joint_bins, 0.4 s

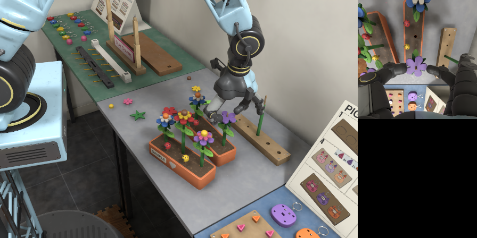R joints 7 29 4 118 11 33 -31, 631 -1 163, 1 14 -99, 95 30 5, 44, tips 0 -36 158, 30 110 169, 0 31 160, -30 100 173. Torso joints 498. Camera 276 -736 794, 21 75 -63, 97 -25 2

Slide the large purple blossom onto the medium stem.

128 129 128 128 128 127 128 69 128 127 129 128 128 128 128 130 129 128 128 128 128
